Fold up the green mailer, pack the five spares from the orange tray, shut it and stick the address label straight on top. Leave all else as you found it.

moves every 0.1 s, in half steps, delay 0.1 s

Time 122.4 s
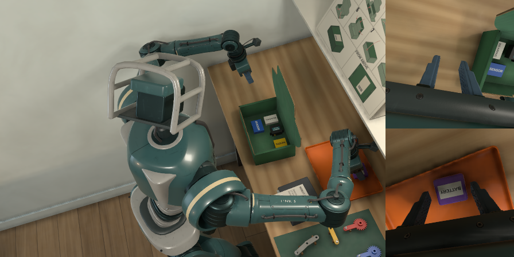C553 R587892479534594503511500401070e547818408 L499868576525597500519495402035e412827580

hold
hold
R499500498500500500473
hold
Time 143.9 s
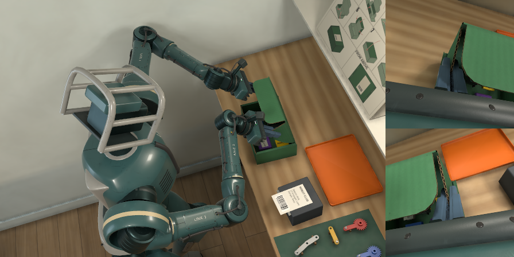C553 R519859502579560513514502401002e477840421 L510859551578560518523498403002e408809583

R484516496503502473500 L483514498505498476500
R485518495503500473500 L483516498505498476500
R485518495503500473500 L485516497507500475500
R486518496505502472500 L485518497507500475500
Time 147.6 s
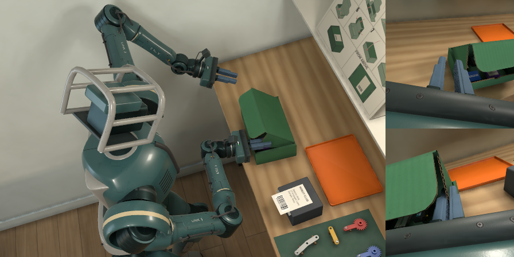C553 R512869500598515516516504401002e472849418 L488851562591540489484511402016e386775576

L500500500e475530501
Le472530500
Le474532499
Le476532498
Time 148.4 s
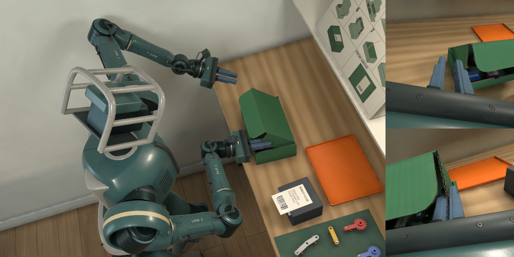C553 R512869500598515516516504401002e472849418 L488851562591540489484511402016e375789575

L508490493506514510540e485530497
L515478487512532525540e502526503
Re502494503 L523474471517544534540
L528480452516550537540
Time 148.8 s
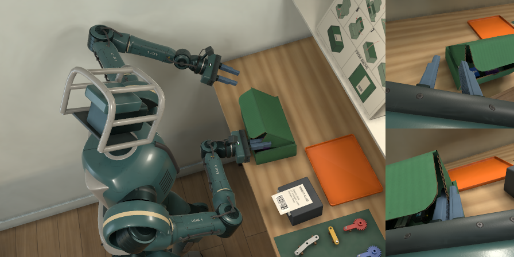C553 R512869500598515516516504401002e472849418 L489849560586548481471513405039e373795575

L532492443517550538537
L531496441519550537500
L528498440519550537500
L526498437517550538500
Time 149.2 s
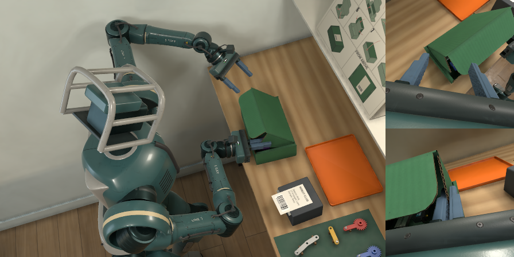C553 R512869501598515516516504401002e472848418 L496846549557572462435512425075e390797582

L525502435517552538500
L525506435519552537500
L522510434519550537500e649520470
L521512432519550537500e644510454
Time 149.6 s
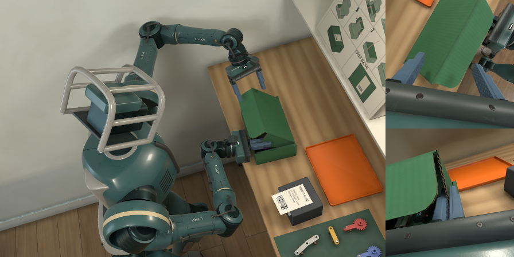C553 R512869501598515516516504401002e472848418 L502846533513590458408495461085e429806580

L516510447516540528500e609500456
L507506475508518514500e551498476
L500502496e510498494
hold
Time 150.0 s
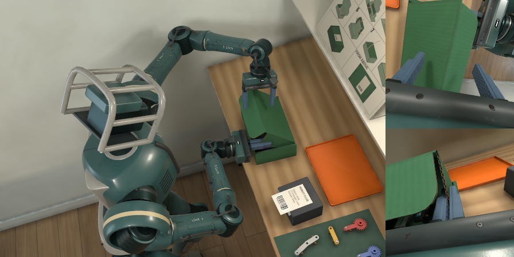C553 R512869501598515516516504401002e472848419 L505848524489594466403482482085e443806574

L499502498500500500500
L500500500
hold
Re504510500 L500508500e500512500
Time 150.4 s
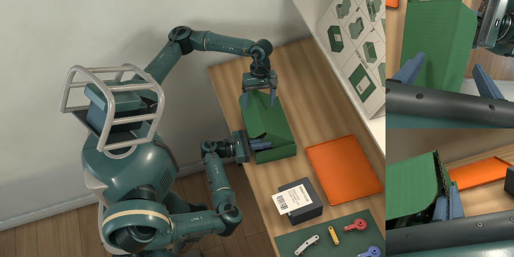C553 R512869501598515516516504401002e472847419 L505848524489594467403482482085e443806574

L501526502
L501538502500502500500
L501536502
L500530500
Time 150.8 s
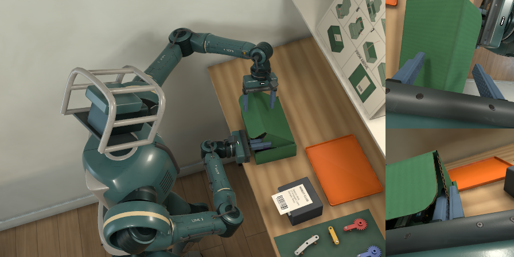C553 R512869500598515516516504401002e472848418 L505853525489594467403482482085e443809574

L500522500
R500498500501500497514 L502514499
hold
L500502500
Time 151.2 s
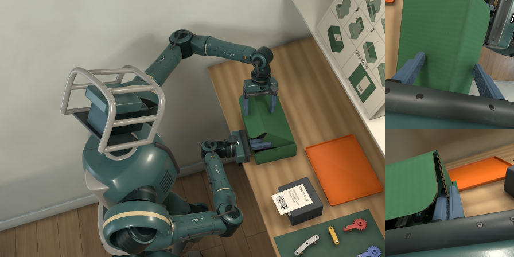C553 R512869500598514516516504401004e472848418 L505858525489594467403482483085e443810574

R500500500500502500500
R487500498
R462496494
R444492491
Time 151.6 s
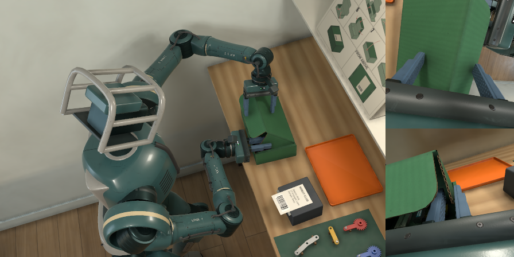C553 R511868500598514515515504401016e472848419 L505858525489594467403482483085e443810574

R442492487500502500500e482522497
R457494469e479536475 L500504500500500493489
R481496439e488538442 L503510501504500479500
R497498439e500524440 L504512500505500469476
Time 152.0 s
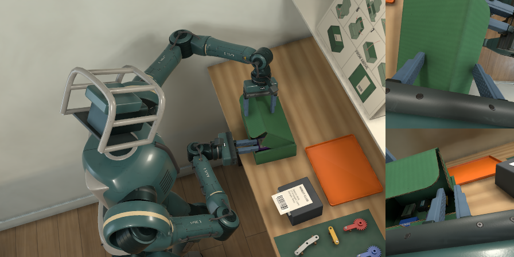C553 R500867496598514515514504401016e468854416 L505858525490594467403484483085e442810574

R503500468 L503512501506500466500
R501500495 L504516502506500466500
L501516502504500467500
L498516501505500469490
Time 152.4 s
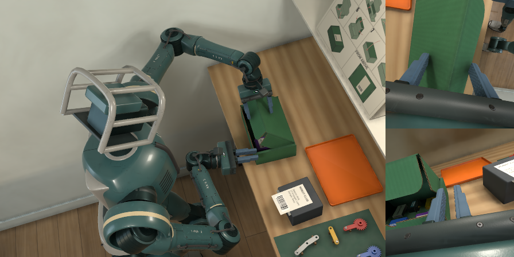C553 R500866488598514515514504401016e469857408 L506861525514595471402509483067e434810578

L498516501507500468490
L500518500507500468490
L500518500505500469500
L498514501503500477497
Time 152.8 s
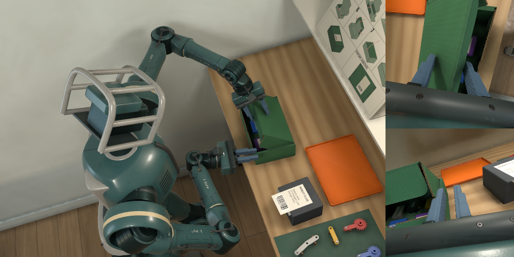C553 R500866488598514514514504401016e469857408 L506864525537590476407533483049e425810581

L500508500501500490500
hold
L500504500500500500500
hold
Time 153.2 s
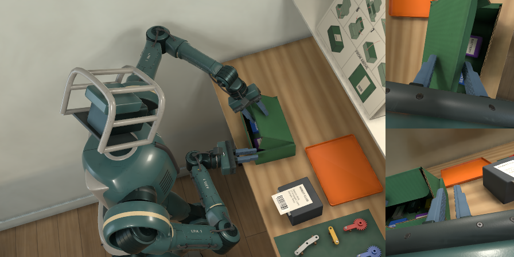C553 R500866488598514514514504401016e469857408 L506865525546586477411544484047e421810582

hold
R504500470476490491508 L497512502502500492500
R506500441452480481500 L491520501503498482497
R508502429446476478500e547460413 L489526502503498482508
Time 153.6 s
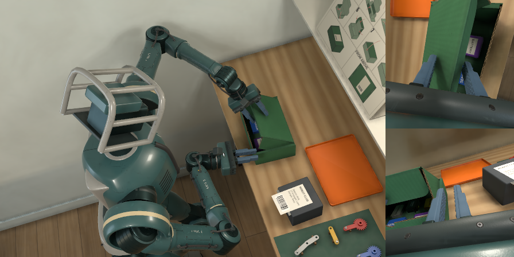C553 R500866486598512516517497402017e470856405 L506866525549584477413547484047e420810582

R509500431446476478500e546450416 L489526502504498486500
R509500431446476478500e540444417 L491522501502500492500
R509502431446476478500e534438418 L494516501501500495500
R507500432446476478500 L497510502
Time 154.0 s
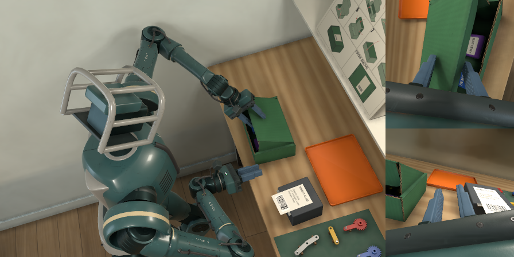C553 R501867471595505531530454416024e480846387 L504870524559578479420558485048e415810583

R508500433446476478500 L497510502500498504523
R509502431446476478500e499444406 L489508502497498523500
R509502431447476480500e477460391 L486504499492498542500
R509502431446476478500e459466385 L483500498490500552500
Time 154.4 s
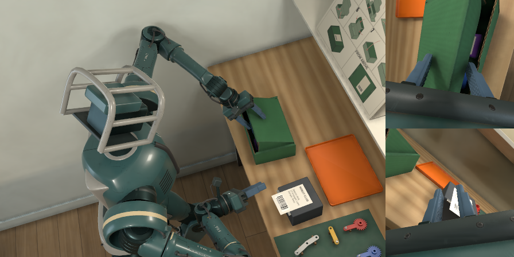C553 R503867456588506546532420449024e483832368 L502871524556580479417554484065e416810583

R507502432446476478500e447464387 L478502494491500549508
R507500432446476478500e436460392 L475510493492500539500
R504500435451478479500e434460404 L478520494494500529500
R502500460470486487500e454478444 L485526497497500518500
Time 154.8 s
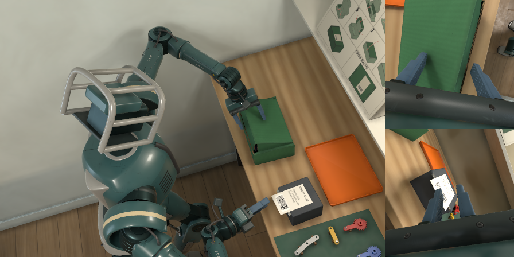C553 R504867440580513558522403491024e472824343 L498872524527593474404523482079e423811581

R502500487488494495500 L489528497
L492528498500502504500
L493526500
L496518500499500503500
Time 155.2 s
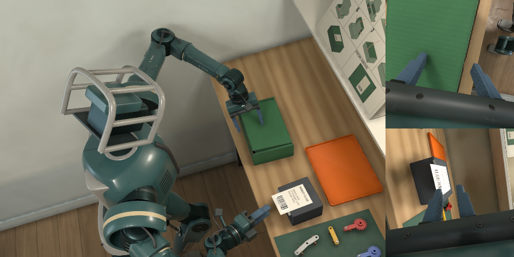C553 R505867435577516561516402506024e466821336 L496877523520594472403515482079e425813581

hold
hold
hold
hold
R503524505 L495478499501498502500
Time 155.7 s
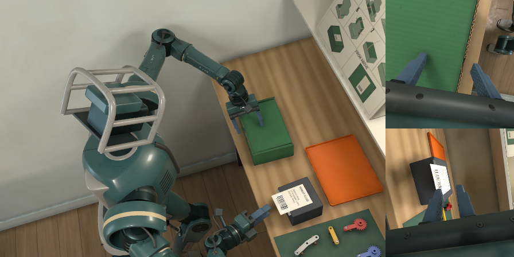C553 R505867435577516561516402506024e466821336 L496878523520594472403515482079e425813581

R508544509 L490454499501498502460
R514536513 L497448506506510499460
R518520515 L504460516511524496460
R519510517 L515474526519540494465
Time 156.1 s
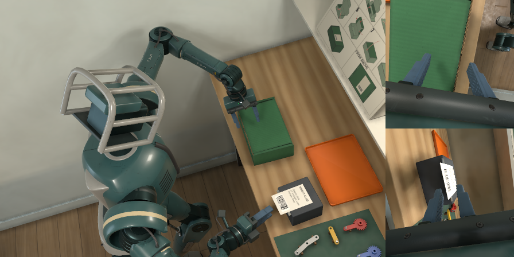C553 R507874437577516561516401505024e468825339 L495870524519595474402516487060e423811581

R521506516 L523482535525552491500
R520504514 L525486539528558489500
R517504513500500500476e514500517 L526488541528558489500
R509502508e511496512 L525488539529560490500
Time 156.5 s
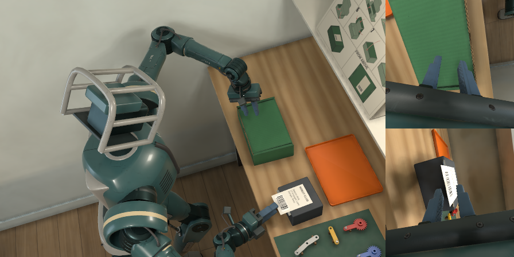C553 R511875441577516561517402505024e471826343 L499866532518597485407522529030e426810581

L525488539529560490500
L523488540528558489500
R500500500 L524488542528558489500
L526486541528560489500e495490503
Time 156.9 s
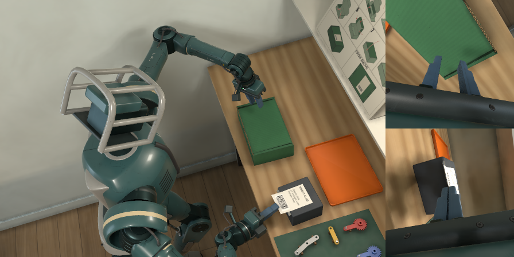C553 R512875442577516561516401505000e472826344 L505863542523597498436517575030e428809580

L526486541528560489500e497486502
L524488542528558489500
R500500500 L522490538526554490500
L515492522517534493500
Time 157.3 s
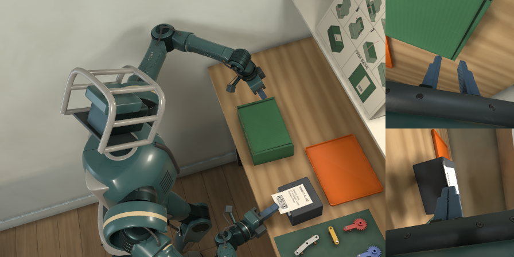C553 R512875442577516561516401505000e472826344 L510860549531595506470504595030e427807581

L504498507506512499500
hold
L500500500
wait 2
R500500500500500500518
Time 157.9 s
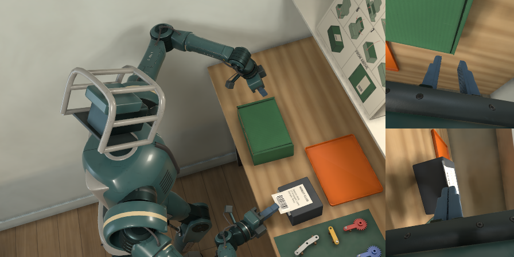C553 R512875442577516561516401505000e472826344 L511860551533594507480500598030e426807581

hold
hold
hold
hold
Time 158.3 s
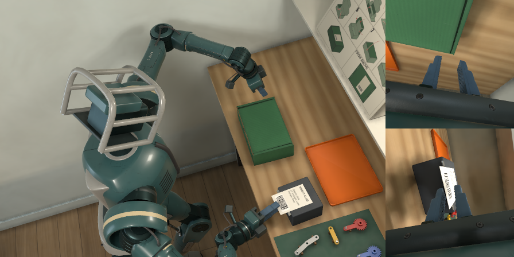C553 R512875442577516561516401505018e472826344 L511860551533594507480500598030e426807581

hold
R504500502
R507502508
R510502513
R512504514
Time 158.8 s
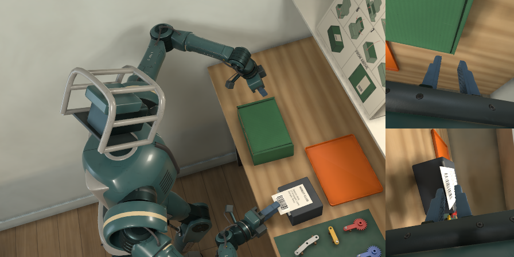C553 R513875442577516561516401505018e473826345 L511860551533594507480500598030e426807581

R510502510
hold
hold
R500500500500500500482
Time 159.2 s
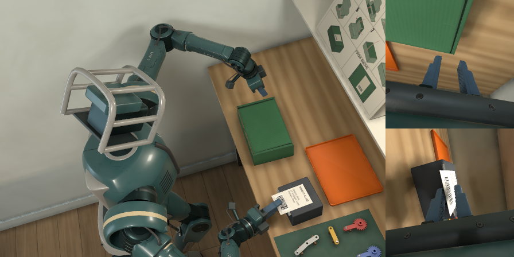C553 R515876445577516561516402505018e474827347 L511860551533594507480500598030e426807581

hold
hold
hold
hold
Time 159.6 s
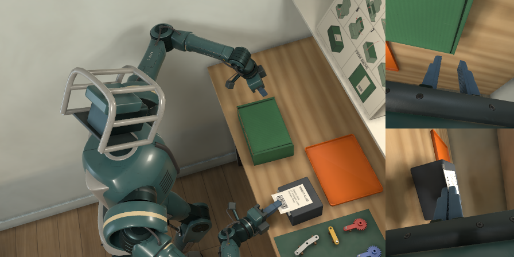C553 R515876445577516561516401505000e474827347 L511860551533594507480500598030e426807581

hold
hold
hold
R500492500
R500484500
